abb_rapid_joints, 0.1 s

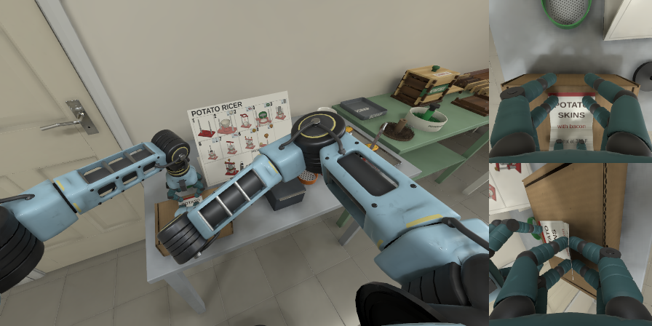R joints 90 13 -112 113 -137 84 122, 455 3 103, 64 -4 -77, -75 18 -63, 0, tips 19 -9 129, 19 4 130, -19 8 129, -19 -4 130. L joints 83 8 -93 68 -104 78 -31, 557 -3 100, 17 -1 -99, -5 -100 0, 36, tips 19 26 131, 19 -26 131, -19 -26 131, -19 25 131. Torso joints 703. Base. Head -22 44. Camera 130 -31 607, 67 -27 -70, -37 -93 0
T_ROB_R: MoveAbsJ [90.0,12.8,-111.7,113.2,-137.2,84.5,121.9], vmax, fine, tool0;
T_ROB_R: g_MoveTo 0.0;
T_ROB_R: Set_thumb [18.5,-8.6,129.4];
T_ROB_R: Set_index [18.6,3.7,129.6];
T_ROB_R: Set_middle [-18.6,8.1,129.1];
T_ROB_R: Set_ring [-18.6,-4.3,129.5];
T_ROB_L: MoveAbsJ [82.6,8.2,-92.8,68.0,-103.9,78.4,-31.1], vmax, fine, tool0;
T_ROB_L: g_MoveTo 35.7;
T_ROB_L: Set_thumb [18.6,25.8,131.4];
T_ROB_L: Set_index [18.6,-26.0,130.9];
T_ROB_L: Set_middle [-18.6,-25.7,131.1];
T_ROB_L: Set_ring [-18.6,25.4,131.2];
Set_torso [702.6];
Set_base [0.0,0.0,0.0];
Set_head [-22.0,44.0];

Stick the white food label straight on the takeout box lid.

T_ROB_R: MoveAbsJ [91.3,15.1,-109.0,111.3,-128.9,80.3,111.8], vmax, fine, tool0;
T_ROB_R: Set_thumb [18.6,-10.7,129.4];
T_ROB_R: Set_index [18.6,5.8,129.6];
T_ROB_R: Set_middle [-18.6,10.2,129.1];
T_ROB_R: Set_ring [-18.6,-6.3,129.5];
T_ROB_L: MoveAbsJ [83.0,9.4,-92.5,68.7,-103.3,79.1,-31.9], vmax, fine, tool0;
T_ROB_L: g_MoveTo 36.0;
T_ROB_L: Set_thumb [18.6,26.7,131.0];
T_ROB_L: Set_index [18.6,-26.1,130.9];
T_ROB_L: Set_middle [-18.6,-26.3,131.4];
T_ROB_L: Set_ring [-18.6,27.4,132.0];
Set_base [0.1,-0.1,0.0];
